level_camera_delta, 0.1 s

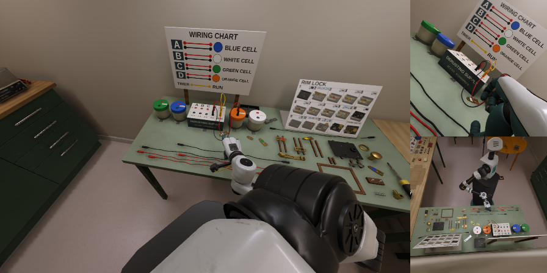R 96 568 396, -7 88 46, -11 -47 88, 25, tips 16 19 106, 16 75 108, 6 43 74, -10 40 66, -22 39 59. Base. Head -38 50. Camera 658, 0 77 64, 100 0 0

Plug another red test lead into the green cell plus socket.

R511511467487509516500t500500500i500500500m500500500r500500500l500500500 B500500500
